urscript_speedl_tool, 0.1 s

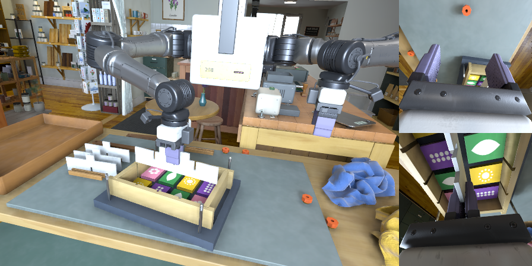R -51 315 559, 0 100 0, 38 0 93, 5. L 328 203 569, 0 100 0, -38 0 -93, 77. Base. Camera 454, 2 39 92, 100 -6 0

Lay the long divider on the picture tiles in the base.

speedl(in_tool([0.001, 0.001, 0.011, 0.00, 0.00, 0.00]), a=5) # right
rq_move(254) # right
speedl(in_tool([0.000, 0.000, 0.000, 0.00, 0.00, 0.00]), a=5) # left
rq_move(46) # left
set_base([0.000, 0.000, 0.00])
